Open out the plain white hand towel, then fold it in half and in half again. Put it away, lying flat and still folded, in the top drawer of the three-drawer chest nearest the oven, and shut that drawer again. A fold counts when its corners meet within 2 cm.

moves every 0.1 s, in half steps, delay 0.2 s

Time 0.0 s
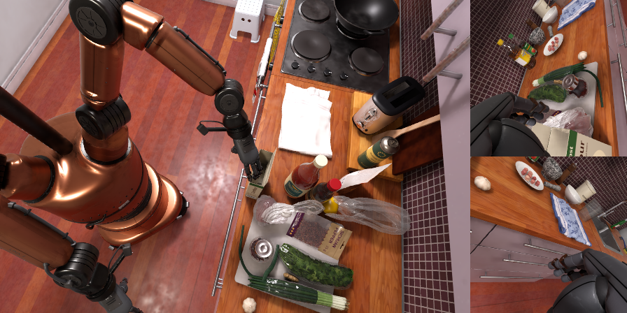C568 R442699225499600500552500415080t513490603i518589604m503590605r489590602e380605283 L515676314499600500447499585081t513510603i518411604m503411605r489410602e441597363

hold
Lm500501500
Li498500500m500516499r500509501
Li496500500m500537488r500536496
Li496500500m501547468r502553473
Li497500500m502535463r502543457
Lm501515474r502520463
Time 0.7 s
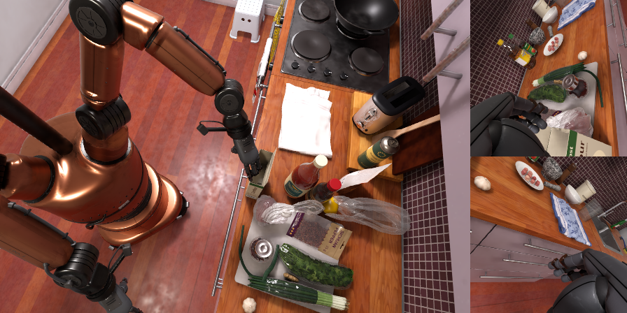C568 R442699225499600500552500415080t513490603i518589604m503590605r489590602e380605283 L515676314499600500447499585073t513510603i515411604m503439599r489435601e441597363

Lm501504489r501504481
Lm500501495
Rt500501500i500499500m500499500r500499500 Lt500499500i500501500m500500496r500499495
R507506504499498496500t500512501i500488501m500488500r500488500 L500500510500494500500t500488501i500511501
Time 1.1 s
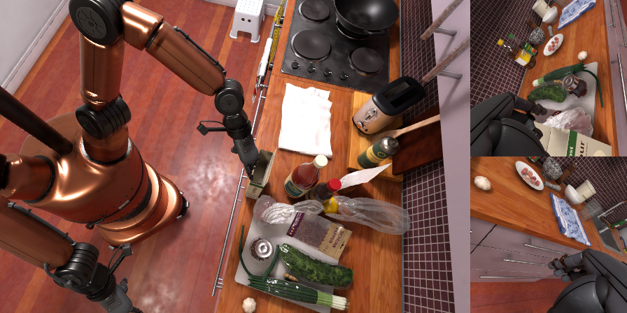C568 R442699225499600500552500415080t513490603i518589604m503590605r489590602e380605283 L515676314500600500447499585061t513511603i513411604m505464566r492467559e441597363

R517514508496494489500t500511501i500486501 L502504527498486501500t500485501i500515501
R528524513494488482500t500514500i500487500m500488500r500489500 L503508548496476501500t500486501i500515501
R537532517491486475500t500512500i500489500m500488500r500489500 L504510563496470501500t500488500i500513500
R543536520492484473500t500513500i500489500m500488500r500488500 L505508567495466503500t500487500i500512500
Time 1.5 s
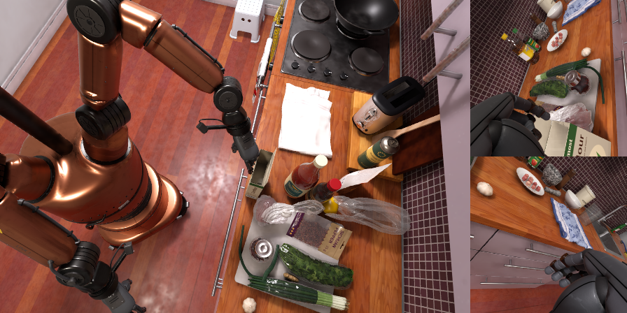C568 R444701226503600499554497416068t513499604i518578605m503580605r489580602e383606285 L516676317499600500443500582046t513501604i513422605m505463563r491466555e440597364

R545534521490484471500t500506500i500495500m500490500r500489500 L507510569495464503500t500488500i500512500
R543534516490484471500t500505500i500496500r500495500 L505510569496466501500t500491500i500505500
R542536516490484471500t500503500i500497500m500499500r500497500 L505510569496466501500t500498500i500504500
R541536518490484471500t501517497i500489498m500496499 L505510567495464503500t500497500
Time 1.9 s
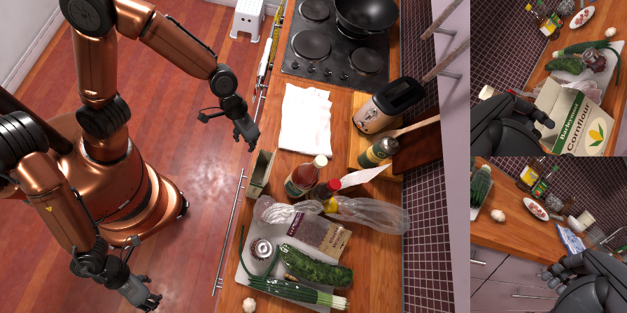C568 R453708230522597494561481423041t513512604i518566605m503567605r490567602e400618301 L517679331498600496424502566023t513486605i513437605m505463563r491466555e435596367

R543536518490484471500t500506499i500496499m500497499 L505512567495464503500t500496499i500506499m500500499
R543538516490484471500t500498500i500502500m500499500e540582511 L505510569496466501500t501483495i502518495m500500498r500500498
R543538516490484471500e536582504 L505510569496466501500t500492498i500507498m500500499r500500499
R543538518490484471500e530580497 L507510567495464503500t500504501i499494501m500500501r500500501
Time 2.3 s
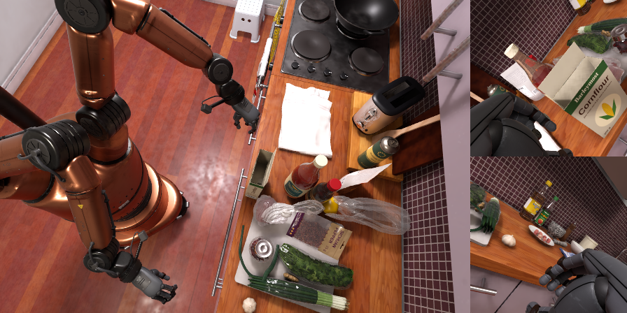C568 R463715233543590490564462433025t513523603i518558604m503562605r490564602e411634308 L518681345498600491410502543016t513481605i513442605m505463562r491466555e432596369

R543536518490484471500m500501500e524576493 L509512566495464503500
R543538516492484472500e520576484 L512512564496466501500
R544536514492484472500e515574479 L514512563496466501500
R542538516490484471500e512578476 L517512561495466503500
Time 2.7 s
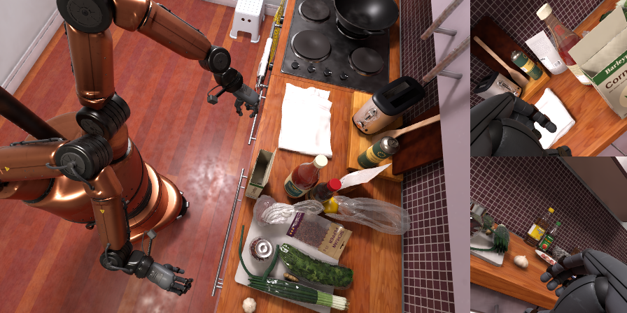C568 R475724237565576491561442446035t513516604i518563605m503563605r490564602e418652308 L520684362500599487401502514013t513479604i513443605m505463562r491466555e432596370

R543536516490484471500e509580479 L519514558495466503500
R540532515492486473500e503570476 L523514559496464501500
R530528511494488480500e499552469 L525516561494464499500e517504496
R519518506497492487500e498528473 L531516563493466496500e542514489
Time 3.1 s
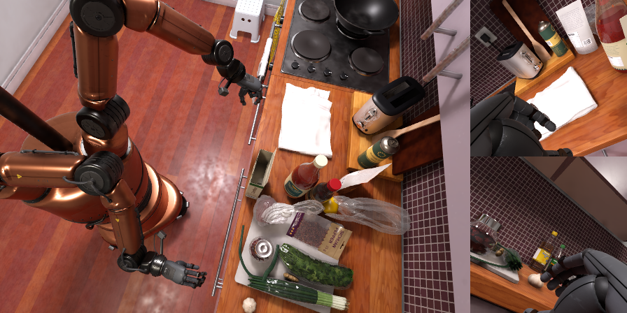C568 R485732241580560495553426458035t513516604i518563605m503564605r490564602e421669303 L524687375502599483401500488015t513480604i513441605m505463563r491466556e436597368

L537516560491468494500
L540520565491466494500
L544520559491466494500
L546520558493466494500
